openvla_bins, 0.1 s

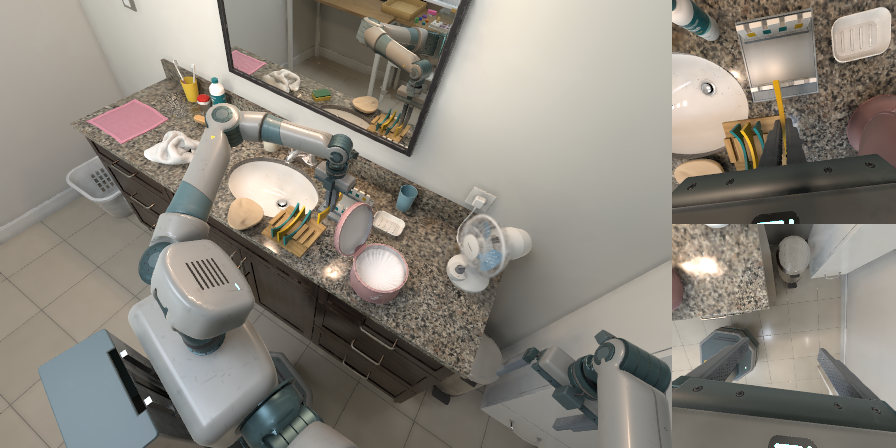R 425 377 692, -11 60 79, 67 63 -39, 128. L -20 -63 1132, -11 61 79, 83 49 -26, 7. Base. Camera 984, 10 -60 -80

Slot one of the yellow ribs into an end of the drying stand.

128 128 128 128 128 128 255 143 121 135 128 128 128 0 128 128 128
